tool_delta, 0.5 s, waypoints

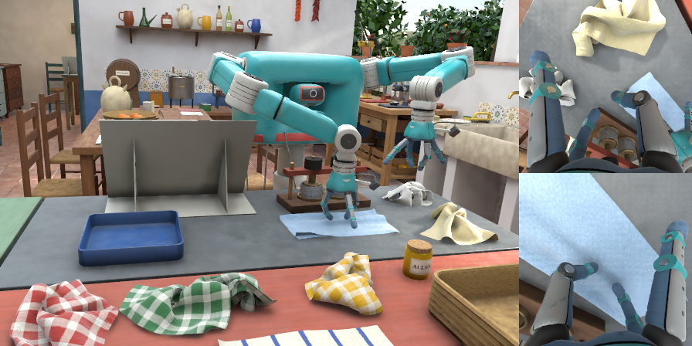R 235 422 1139, -1 100 1, -97 -1 -24, 32, tips 0 -23 123, 94 0 110, 0 23 123, -96 0 108. L 458 290 1222, 1 100 0, 24 0 -97, 26, tips 0 20 123, 90 0 114, 0 -20 123, -96 0 108. Base. Camera 452, 1 26 96, 100 -4 0

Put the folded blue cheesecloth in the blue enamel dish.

R500499519501501500495t500505500i503500497m500497500r500500501 L500500500500500500499t500500500i504500496m500500500r500500500 B500500500
